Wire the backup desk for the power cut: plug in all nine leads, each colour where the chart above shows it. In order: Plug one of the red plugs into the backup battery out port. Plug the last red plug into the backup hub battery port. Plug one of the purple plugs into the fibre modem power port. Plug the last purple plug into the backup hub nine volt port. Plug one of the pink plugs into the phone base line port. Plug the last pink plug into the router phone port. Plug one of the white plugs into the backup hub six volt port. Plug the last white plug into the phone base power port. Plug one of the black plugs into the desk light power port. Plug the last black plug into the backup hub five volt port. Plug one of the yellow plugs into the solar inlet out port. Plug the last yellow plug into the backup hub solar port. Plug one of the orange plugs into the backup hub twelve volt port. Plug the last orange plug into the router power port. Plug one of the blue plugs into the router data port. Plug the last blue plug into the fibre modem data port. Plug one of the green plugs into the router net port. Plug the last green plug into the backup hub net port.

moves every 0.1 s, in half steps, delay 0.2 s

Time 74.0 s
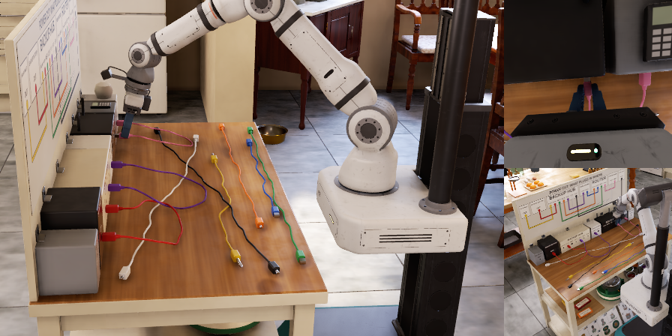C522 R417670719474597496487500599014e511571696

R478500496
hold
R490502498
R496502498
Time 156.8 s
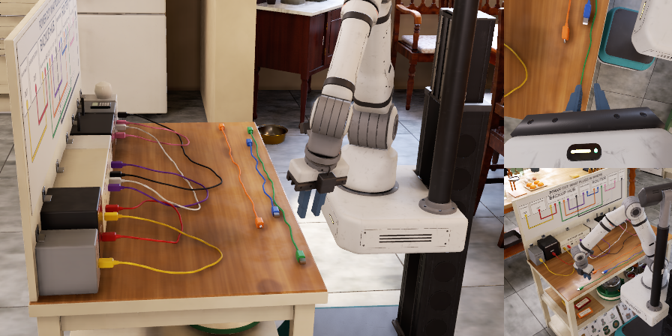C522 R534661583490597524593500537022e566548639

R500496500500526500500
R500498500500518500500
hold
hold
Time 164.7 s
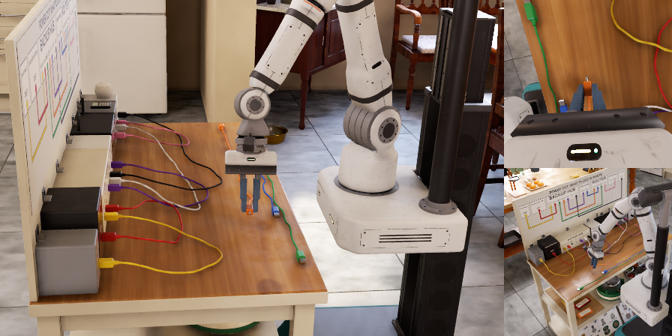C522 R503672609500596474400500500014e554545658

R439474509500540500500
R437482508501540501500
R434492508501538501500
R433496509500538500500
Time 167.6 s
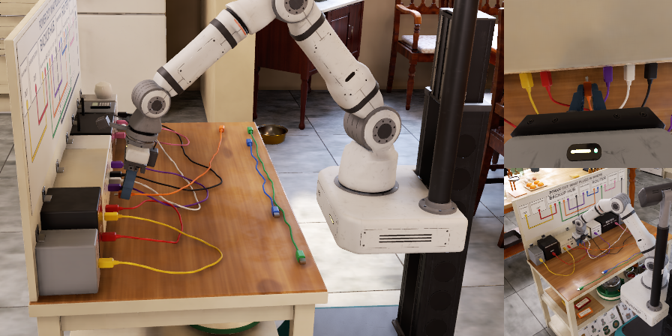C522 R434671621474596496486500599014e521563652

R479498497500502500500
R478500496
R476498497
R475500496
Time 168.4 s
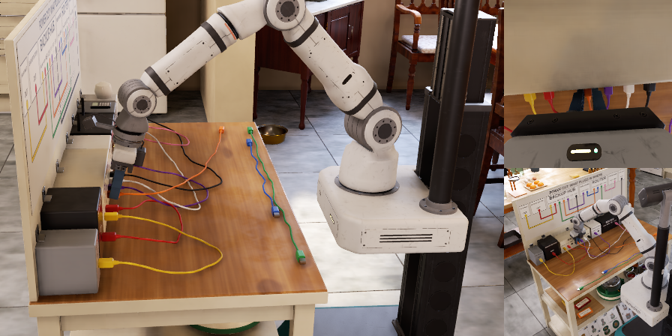C522 R428671620476597497487500599014e516567650

R500498500
R503498500
hold
R503498500
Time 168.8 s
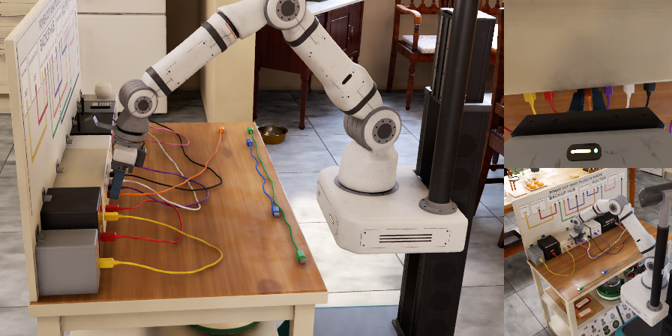C522 R428671620475597497487500599014e517566651

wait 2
R503498500500500500510
R503498500500500500508
R503498500
hold
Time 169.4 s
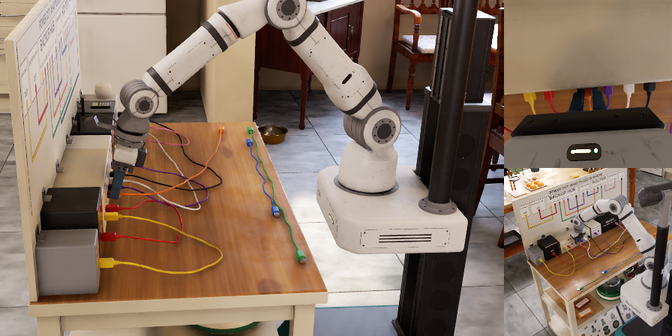C522 R428671620474597497487500599016e517566651

R503492500
R507476502
R510468505500502500500
R508474512500506500500
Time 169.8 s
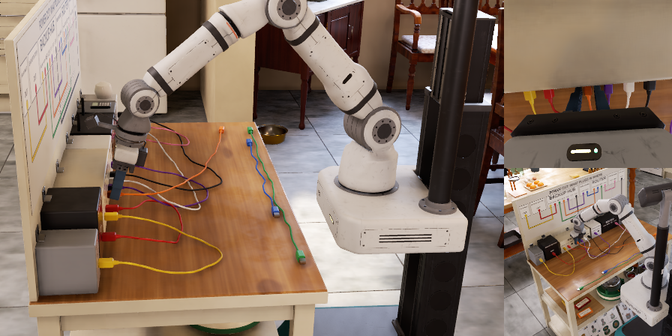C522 R428670620474597497487500599022e518565651

R511478530500512500500
R520474555500522500500
R531474580499530499500
R537484595499534499500
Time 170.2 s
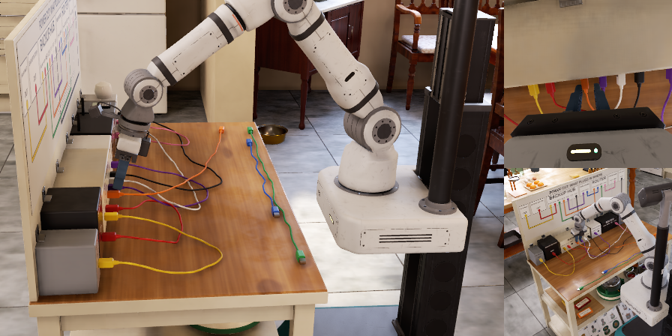C522 R430665623474597498492500600022e522562653

R537494604500536500500
R538498605500538500500
R540500607501538499500
R540500607501536499500
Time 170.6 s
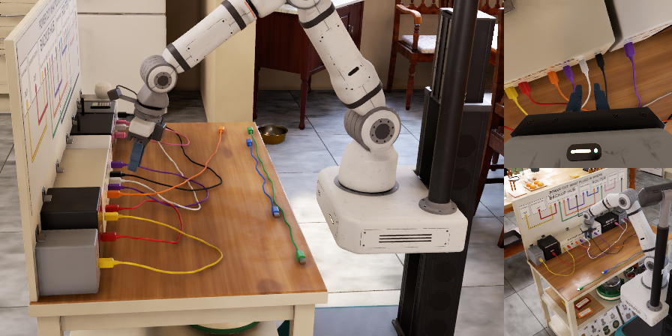C522 R438661642474597503516501599022e529555661

R540500607501536499500
R540500607500538500500
R540498607500538500500
R540498607501536499500
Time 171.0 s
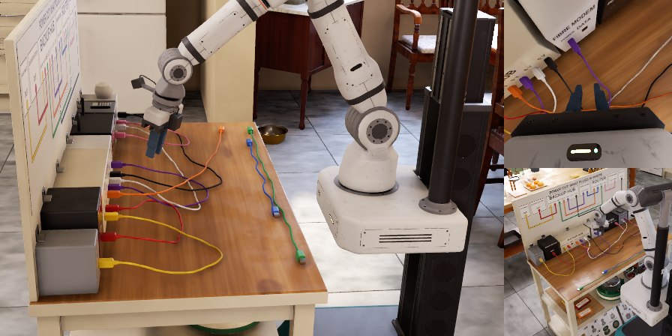C522 R446661664476597510541500591022e535551669

R540500607501536499500
R537500607501538499500
R540500607500538500500
R540500607501536501500
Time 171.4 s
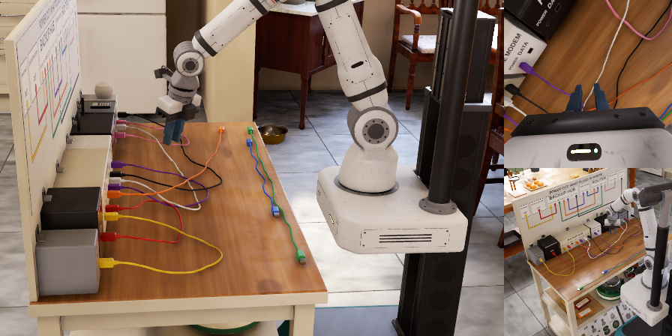C522 R455661687480597516564501577022e541548676

R540498607503536500500
R538498605501538499500
R537500607501538499500
R538500608501536499500
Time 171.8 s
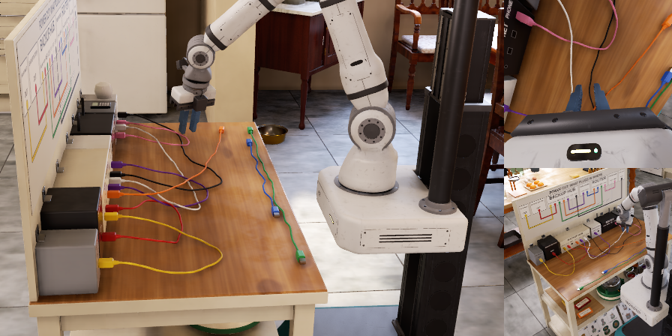C522 R463661710485597521583501556022e544547682

R540500607501536499500
R540500607500538500500
R538502605500536500500
R537508601501534499500
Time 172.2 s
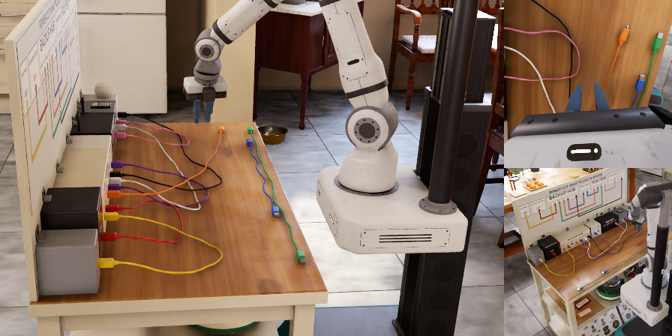C522 R471661732492597524595500532022e545548689

R532522590501532499500
R528536577503526500500
R521540559501520501500
R514530539500512500500
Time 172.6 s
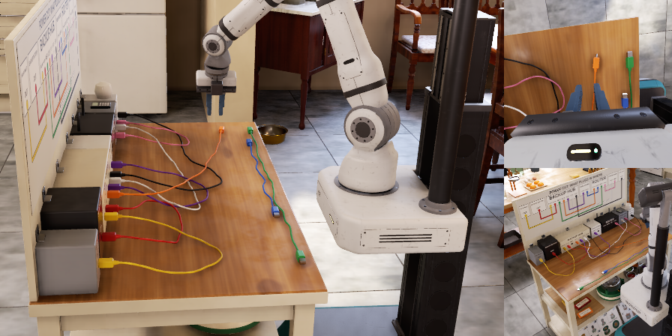C522 R479663753498597525600500507022e543550698

R507518520501508499500
R504508507
hold
hold
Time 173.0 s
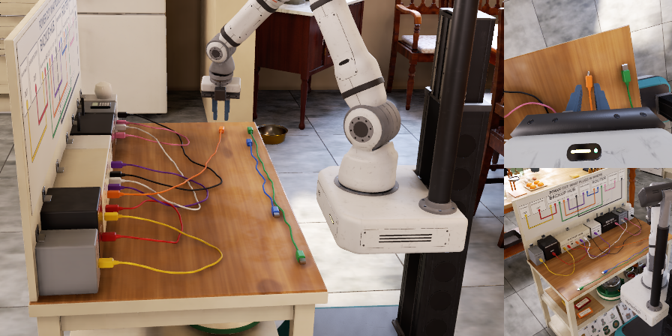C522 R483670762501597526600500496022e540553704

R500514503
R501528504
R501540504
R501542504
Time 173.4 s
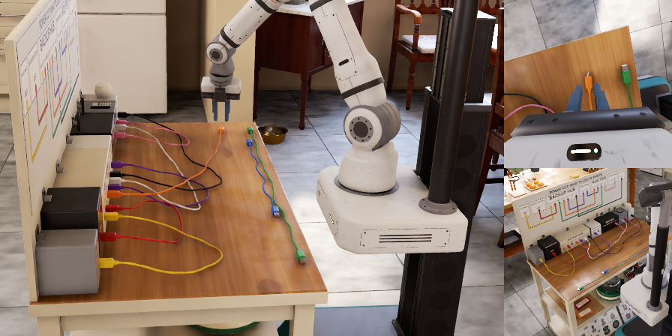C522 R483671762501596526600500496022e539554705

R501532504
R500520503
R499508501
hold
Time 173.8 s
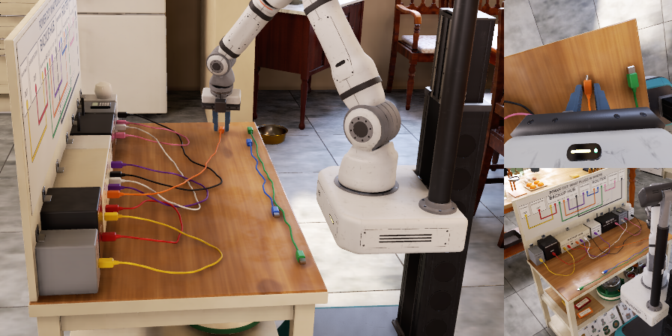C522 R483679763501597526600500496022e535557708

R500500500499502501500
R500500500499502501478
R500500500500500500500
hold
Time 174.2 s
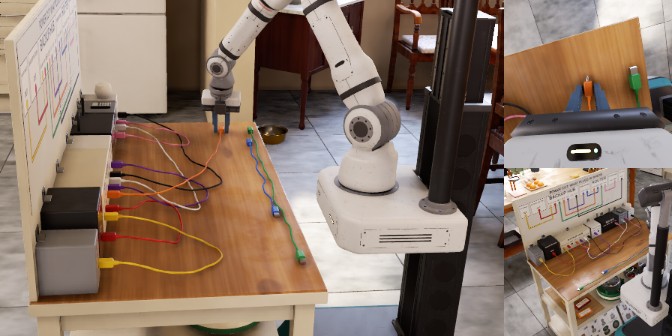C522 R483680763501597526600500495022e535557709

hold
hold
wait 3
R499492499
R496484496500496500500
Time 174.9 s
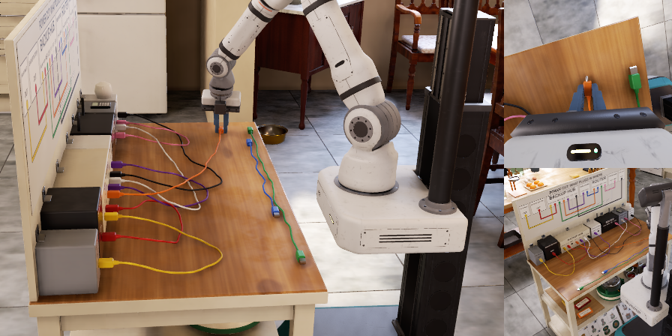C522 R483680763501597526600500495014e535557709

R489470485500488500500
R481462476500480500500
R471458464500470500500
R464460457500464500500
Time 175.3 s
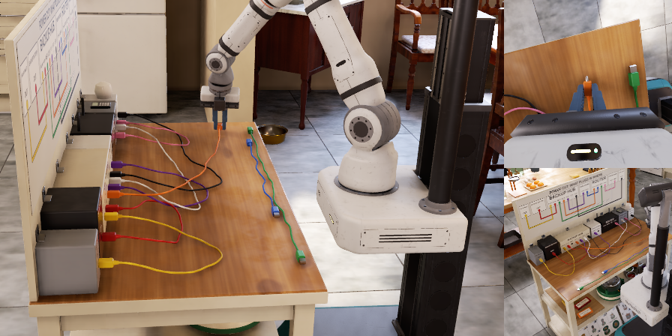C522 R481676761500597526600500501014e536556707

R462462451500462500500
R459466448500462500500
R456476448500460500500
R455486447500460500500
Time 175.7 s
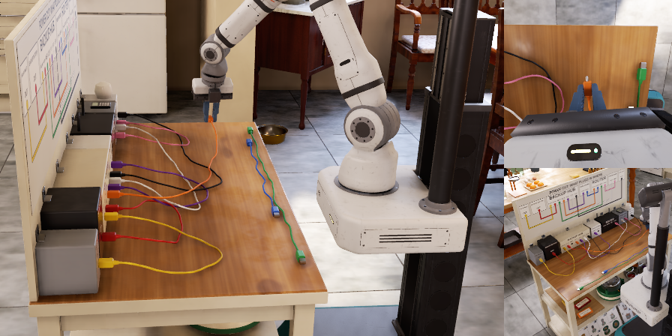C522 R474667752493597525596500527014e539553700

R455494444500460500500
R454496442499460501500
R454498442499462501500
R454500442500462500500
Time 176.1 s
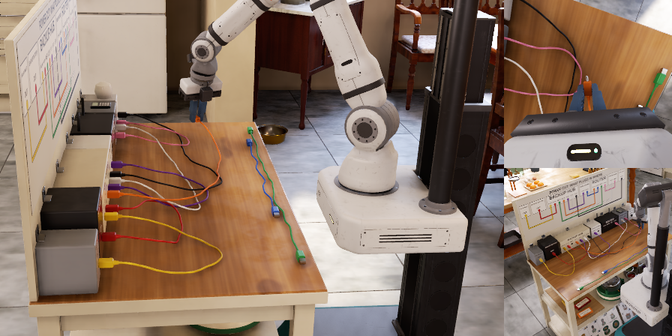C522 R464665741486596522584499554014e539551695

R454500442500460500500
R454498442500460500500
R454498442499462501500
R455500441499462501500
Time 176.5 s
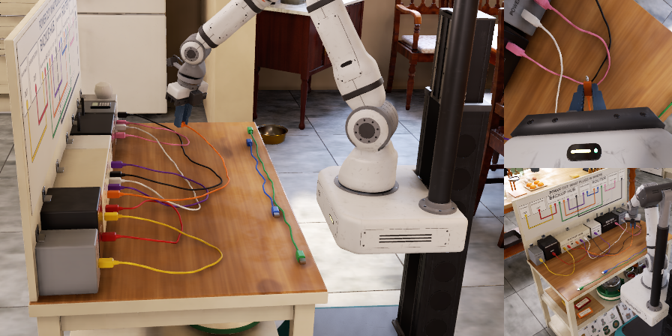C522 R454664729480597517566500576014e536552692

R454498442500460500500
R454498442500460500500
R454498442499460501500
R455500441499460501500
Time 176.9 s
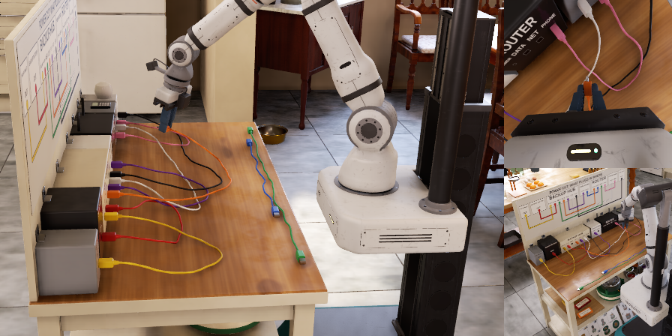C522 R444664716476597511541500591014e532554689

R454498442501460501500
R454500442501462501500
R456502445500464500500
R459508448499466501500
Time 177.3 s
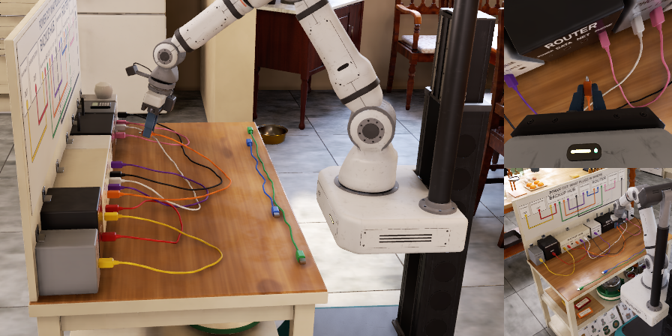C522 R434664704474596504513500599014e527556686

R467520457499472501500
R475528469500480500500
R484528479500488500500
R492520488500494500500
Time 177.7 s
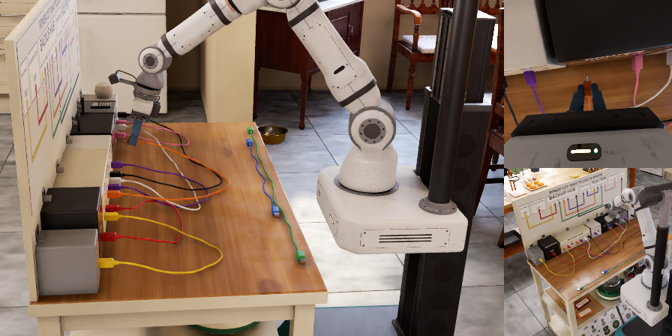C522 R426667694474596497491500600014e520560684

R499510496
hold
hold
hold
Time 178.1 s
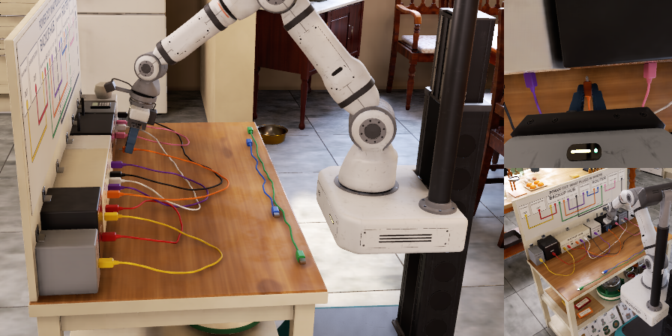C522 R425671692474596496486500599014e517563683

R492500500
R485500498
R482500498
R479498497
R479498497
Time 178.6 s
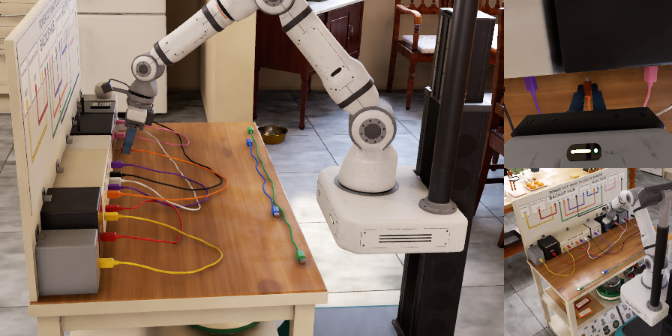C522 R423671691474597496487500599014e516564683

R478500496
R476502497
R475502496
R479502497
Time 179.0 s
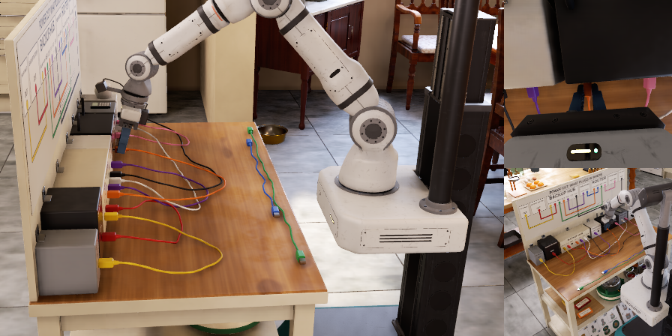C522 R420671691475597496487500599014e513566683

R485502498498500504500
R490502498
R494502500
R500502500
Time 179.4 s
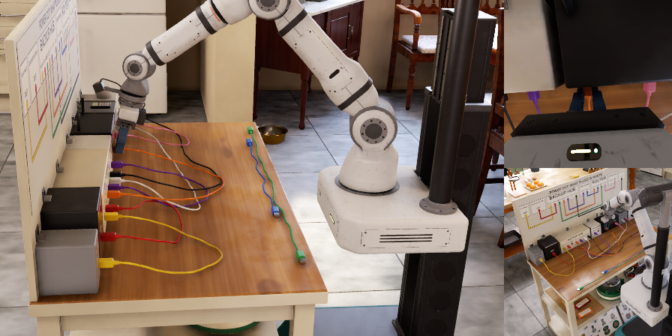C522 R419671691475597496486501599014e512567683

R503502500
hold
hold
R503500500501500499510
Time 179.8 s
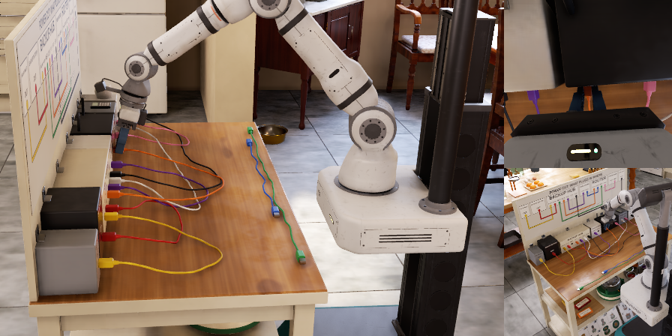C522 R419671691473596496486500599014e513566683

R503500500501500499508
hold
hold
hold
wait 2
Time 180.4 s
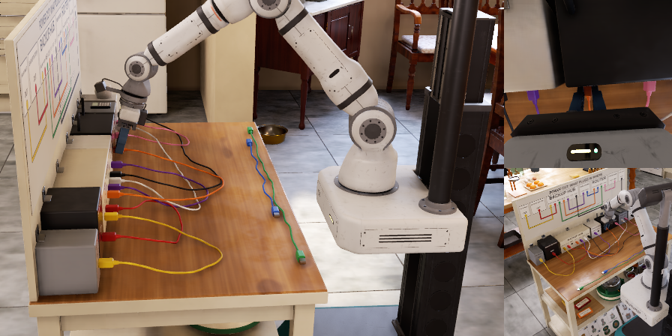C522 R419671691473596496487500599014e513566683

hold
R500496500
R504484502
R507472502
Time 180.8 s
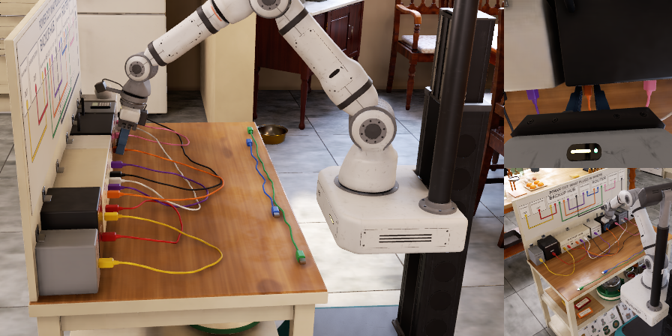C522 R419671691474596496487500599022e513566683

R511470503499504501500
R514478506500510500500
R529476514499520499500
R545474524499528499500
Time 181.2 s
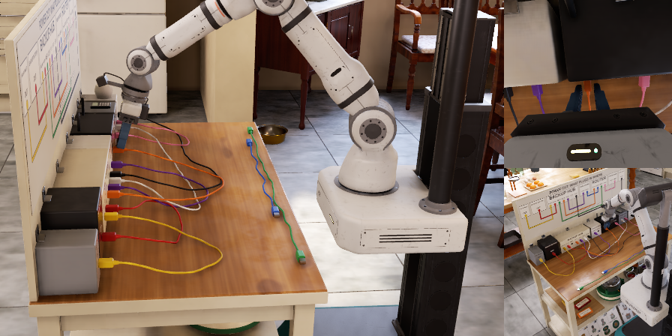C522 R420666691473596496487500599022e516564683

R559476533500534500500
R567486536500538500500
R572494538500538500500
R573498539500538500500
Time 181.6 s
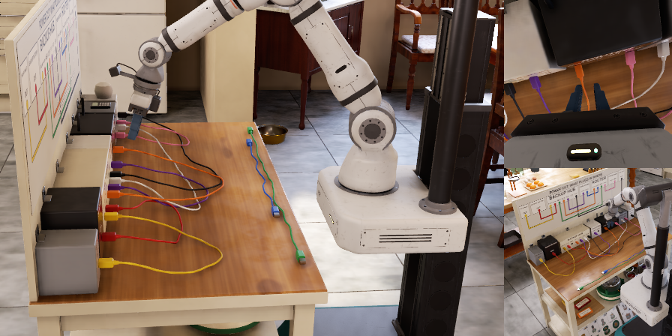C522 R429662696473596501506501600022e524558683

R573500539500538500500
R573500539500538497500
R573498539500538497500
R573500539500538500500
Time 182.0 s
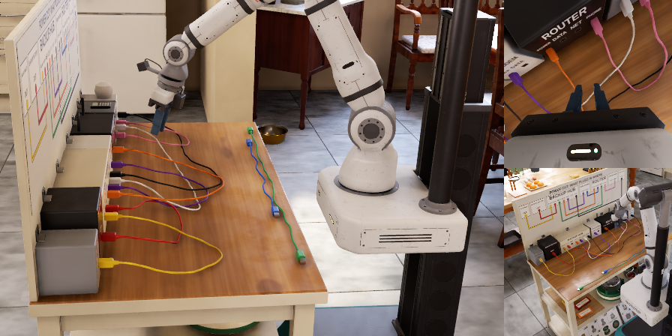C522 R444661704474596508534501594022e534552684

R573500539500538500500
R573500539501538499500
R573500539500538497500
R573500539499538499500
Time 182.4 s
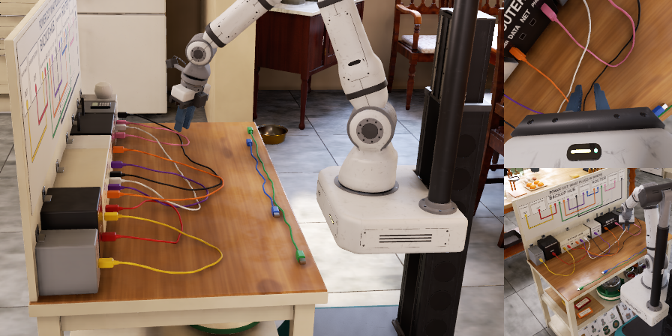C522 R460661712478596515559501581022e544548684

R573500539500540500500
R573498539501538499500
R574498538501538499500
R573500539499538499500
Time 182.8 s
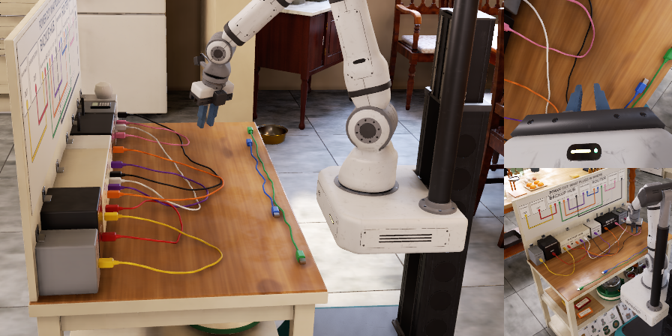C522 R475661721483596520579501561022e552545685

R572508538499538499500
R569516538500536500500
R563528535501534499500
R556538530501530499500
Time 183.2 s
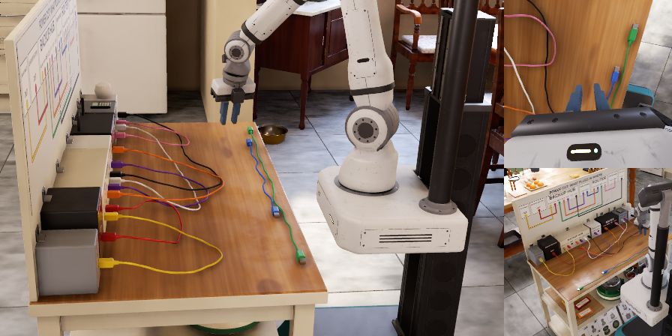C522 R491661729490597524593501537022e559543685

R541536522500522500500
R529524514500512500500
R514512506500506500500
hold
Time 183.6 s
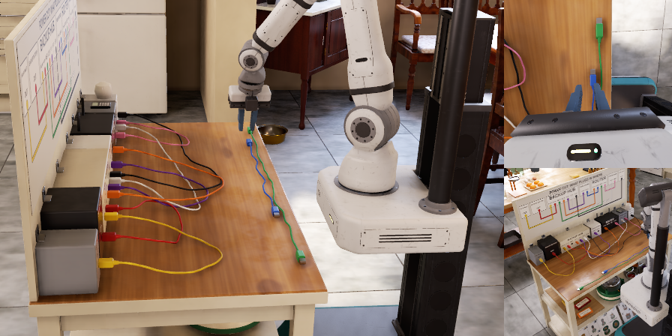C522 R502668735495597525599501516022e560543687

hold
hold
R500514503
R500528503501500499500
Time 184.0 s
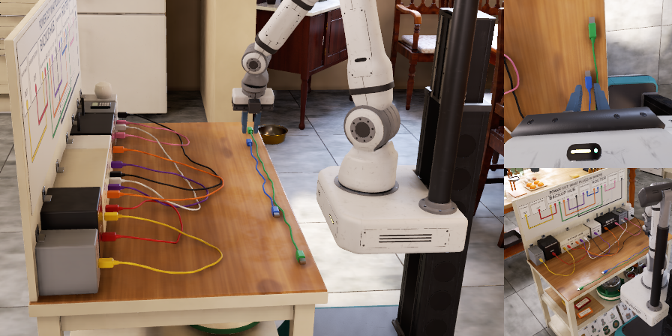C522 R504670736496597525599501514022e559544688

R500540506
R498542504500502500500
R500532503
R500520503500500500500
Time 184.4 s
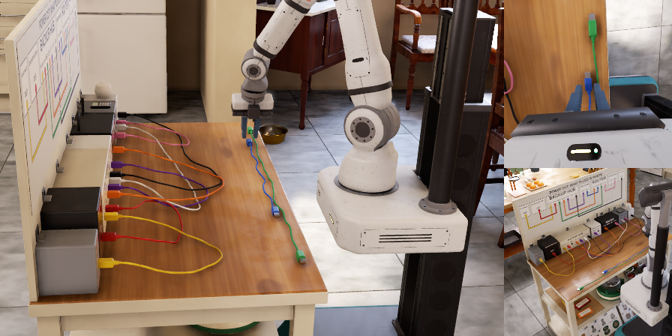C522 R504675736496596526599500514022e555545690

R501508501
hold
R501506501500500500478
hold
